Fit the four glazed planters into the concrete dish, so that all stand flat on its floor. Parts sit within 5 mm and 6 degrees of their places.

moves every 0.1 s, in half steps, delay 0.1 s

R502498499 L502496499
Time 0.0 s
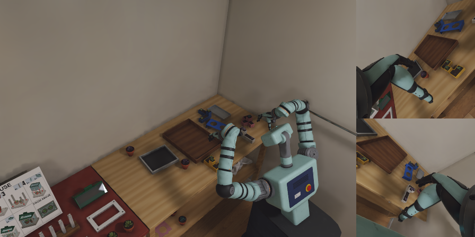C539 R643799610500600500444500583081t513490603i518589604m503590605e707784636 L563795559500600500556500417080t513510603i518411604m503410605e568803487

B501503500
B503511500
B505522500
L493502494 B508532500
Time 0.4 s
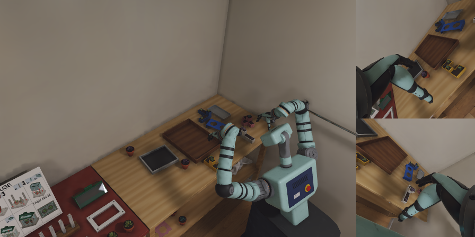C539 R641799609500600500444500583081t513490603i518589604m503590605e705784635 L561794558500600500556500417080t513510603i518411604m503410605e566803487

R492496493 B511541500
B513549500
B514555500
B515559501
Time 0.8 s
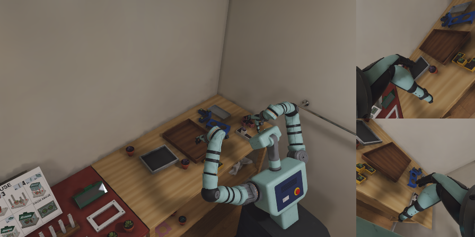C539 R621799602500600500444500583081t513490603i518589604m503590605e687784629 L541795551500600500556500417080t513510603i518411604m503410605e549803481

B516562501
B516563500
B515561500
B514557500
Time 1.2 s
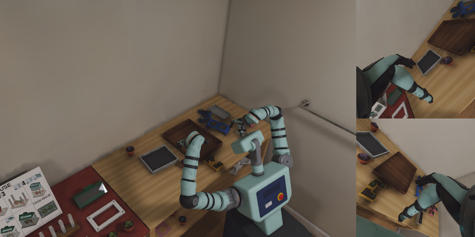C539 R593799592500600500444500583081t513490603i518589604m503590605e661784620 L513795541500600500556500417080t513510603i518411604m503410605e522803471

B513552500
B512545500
B509536500
B507527501
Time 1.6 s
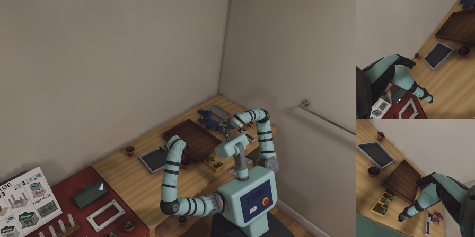C539 R574799585500600500444500583081t513490603i518589604m503590605e639784612 L494795533500600500556500417080t513510603i518411604m503410605e500803463

B504517501
hold
hold
hold
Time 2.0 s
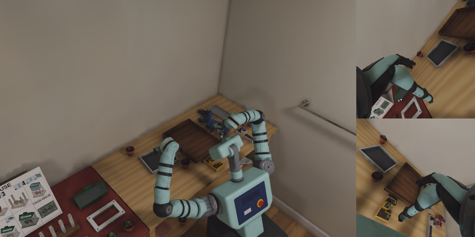C539 R566799582500600500444500583081t513490603i518589604m503590605e631784609 L486795530500600500556500417080t513510603i518411604m503410605e492803459

hold
hold
hold
hold
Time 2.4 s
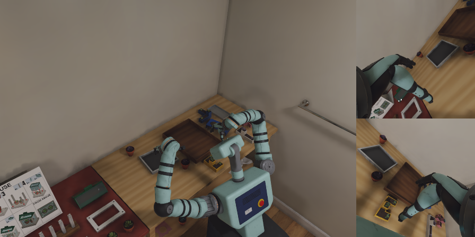C539 R566799582500600500444500583081t513490603i518589604m503590605e630784609 L486795531500600500556500417080t513510603i518411604m503410605e492803459

hold
hold
hold
hold
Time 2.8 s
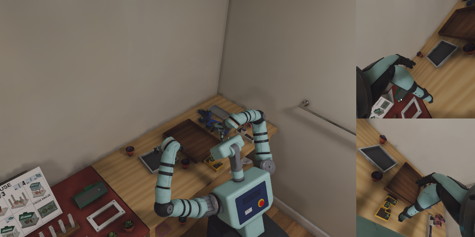C539 R567799582500600500444500583081t513490603i518589604m503590605e631784609 L487795531500600500556500417080t513510603i518411604m503410605e492803459

R502498501498500499500
R504502501494502500500
R505506506487504502500
R504510507480504503500e505518520
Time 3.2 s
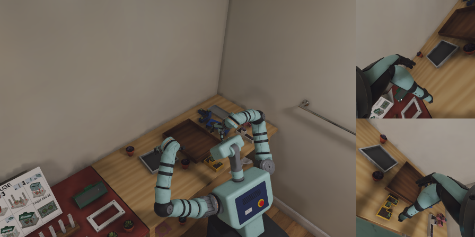C539 R566800582500600496445503583081t513490603i518589604m503590605e630785609 L487795530500600500556500417080t513510603i518411604m503410605e492803459

R502514509475506501500e508520521
R504518509468510501500e507528527
R504522509462512503500e509538534
R504522509453514503500e514542537
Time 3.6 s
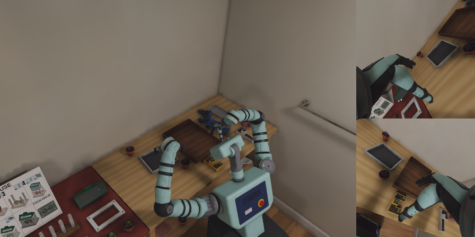C539 R566804584498597475449521584081t513490603i518589604m503590605e632789614 L487795530500600500556500417080t513510603i518411604m503410605e492803459

R505520510446518501500e516548538
R508516509439522501500e520552537
R508514509432528499500e527556537
R507506510424532497500e531560536
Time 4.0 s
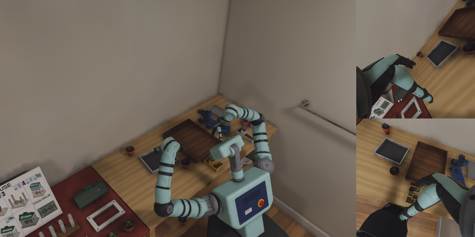C539 R567808584489577437461555574081t513490603i518589604m503590605e636800622 L487795531500600500556500417080t513510603i518411604m503410605e492803460

R509498511418536495500e536564533
R512488516410542488500e544568529
R513476527401546482500e549570525
R513466541394548477500e553568518
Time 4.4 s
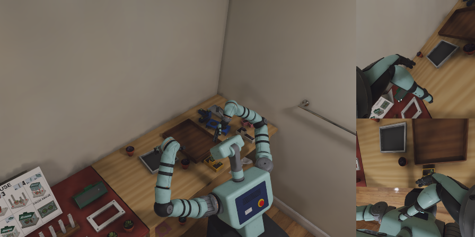C539 R568806587468525409483594531081t513490603i518589604m503590605e645813629 L487795531500600500556500417080t513510603i518411604m503410605e492803459

R515458554388548471500e562564510
R519454572381548465500
R521452594374544459500
R523456613367538457500
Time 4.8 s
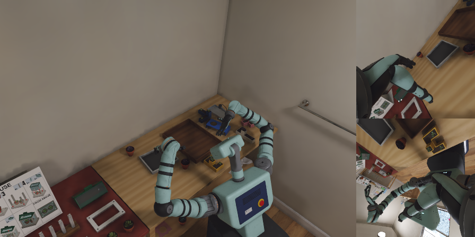C539 R570794602433463436503585448081t513490603i518589604m503590605e659827631 L487795531500600500556500417080t513510603i518411604m503410605e492803459

R528464631359532455500e565544484
R537476646353526455500e565536477
R543490658349522462500e562522472
R548498670350522473500e554512472
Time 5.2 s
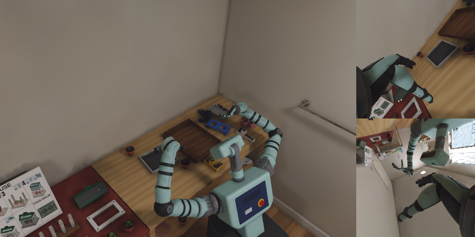C539 R576788635409458506498490401081t513490603i518589604m503590605e674835627 L487795531500600500556500417080t513510603i518411604m503410605e492803459

R553506684356530487500e543506475
R557512690372544496500e528502481
R563512677398554499500
R572512654423560498500
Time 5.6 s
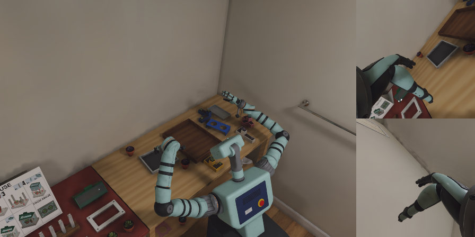C539 R588791677416500554475411461081t513490603i518589604m503590605e684835621 L487795531500600500556500417080t513510603i518411604m503410605e492803459

R576518633437560494500
R577526614443556490500e486510513
R579536594444550486500e481512515
R577544570444544484500e481508515
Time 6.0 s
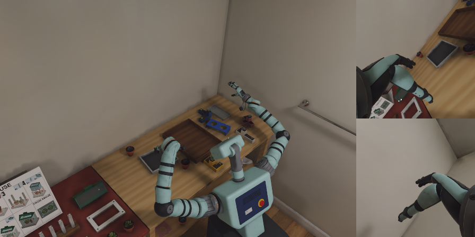C539 R606799706445536575467408520081t513490603i518589604m503590605e685834620 L487795531500600500556500417080t513510603i518411604m503410605e492803459

R576548547446538484500e482506513
R573552528447530482500e485506510
R566556511447524482500e485500510
R559554498449518481500e482502511
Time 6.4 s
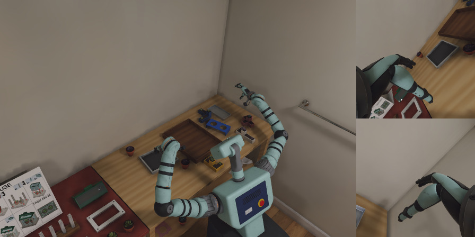C539 R623812716468572562467430564081t513490603i518589604m503590605e682834622 L487795531500600500556500417080t513510603i518411604m503410605e492803459

R551548488454512480500e482500511
R546542478458508481500e485500508
R543536473461504482500e485498510
R538530469465500484500e485498510
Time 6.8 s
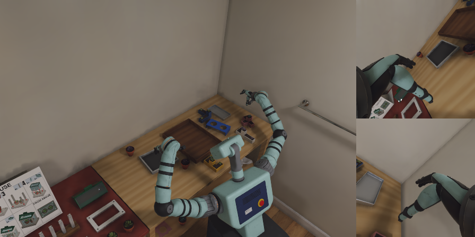C539 R635824712483592536466461586081t513490603i518589604m503590605e680834623 L487795531500600500556500417080t513510603i518411604m503410605e492803459

R534526470467498484500e483500510
R529520473471498485500e483498508
R526516474477496487500e485500508
R524512476480496490500e488504505
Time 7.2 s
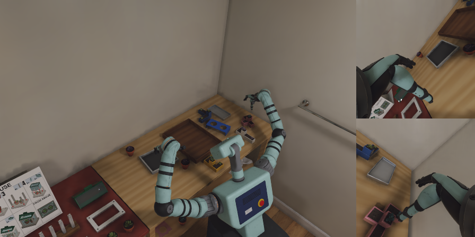C539 R642831705493599513462486591081t513490603i518589604m503590605e679833624 L487795531500600500556500417080t513510603i518411604m503410605e492803459

R519510478484496491500e488504507
R513506483488496492500
R510502486492498493500
R507498490495498496500
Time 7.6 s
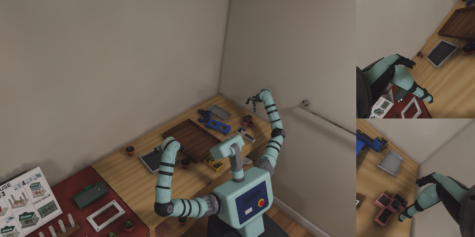C539 R646834701499600501459498591081t513490603i518589604m503590605e678833625 L487795531500600500556500417080t513510603i518411604m503410605e492803459

hold
R501498496
hold
hold
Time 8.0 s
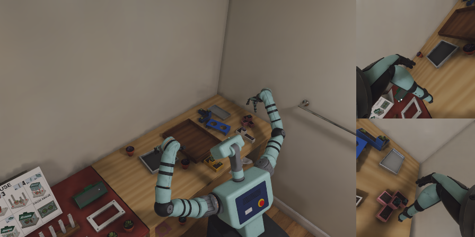C539 R647834700500600500458500591081t513490603i518589604m503590605e678833625 L487795531500600500556500417080t513510603i518411604m503410605e492803459

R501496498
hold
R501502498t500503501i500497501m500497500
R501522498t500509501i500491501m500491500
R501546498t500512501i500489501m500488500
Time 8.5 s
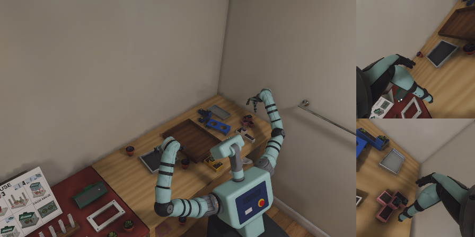C539 R647834701500600500458500591081t513490603i518589604m503589605e678833625 L487795531500600500556500417080t513510603i518411604m503410605e492803459

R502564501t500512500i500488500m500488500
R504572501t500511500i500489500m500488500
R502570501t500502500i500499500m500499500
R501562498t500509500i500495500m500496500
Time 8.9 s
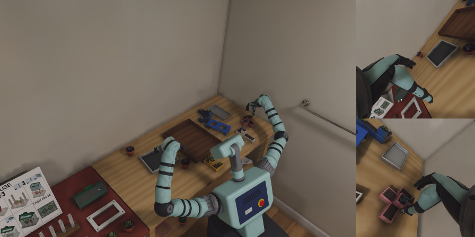C539 R647848701500600500458500591057t513504605i518573606m504574605e684838621 L487795531500600500556500417080t513510603i518411604m503410605e492803459

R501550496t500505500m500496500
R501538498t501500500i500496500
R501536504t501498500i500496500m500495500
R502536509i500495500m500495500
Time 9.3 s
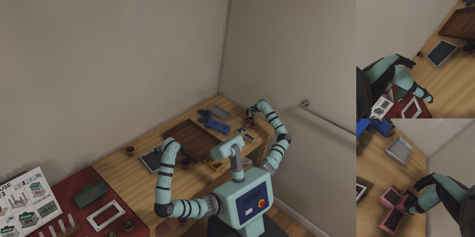C539 R647856700500600500458500591048t510509604i518569606m504570605e687840619 L487795529500600501556500417080t513510603i518411604m503410605e492803459

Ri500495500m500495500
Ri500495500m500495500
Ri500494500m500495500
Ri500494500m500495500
